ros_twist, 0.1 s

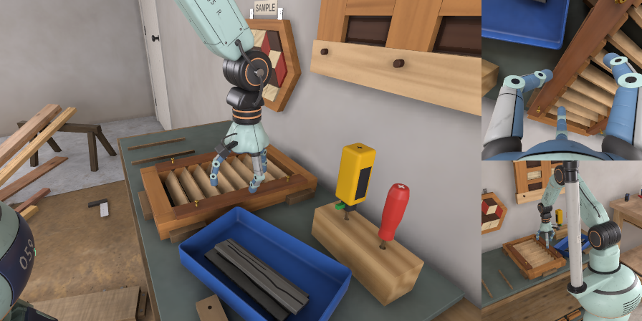R 519 8 864, 1 -1 -100, -1 100 -1, 102, tips 0 -25 147, 66 38 146, -66 38 147. Base. Camera 268 -468 1207, 39 79 -47, 90 -44 0

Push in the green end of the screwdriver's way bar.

twist: {linear: {x: 0.000, y: 0.000, z: 0.000}, angular: {x: 0.00, y: 0.00, z: -0.09}}
gripper: {position: 0.090}
thumb: {thumb_x: 0.000, thumb_y: -0.159, thumb_z: 0.010}
index: {index_x: -0.201, index_y: -0.120, index_z: 0.011}
middle: {middle_x: 0.193, middle_y: -0.116, middle_z: -0.001}
cmd_vel: {linear: {x: 0.000, y: 0.000}, angular: {z: 0.00}}
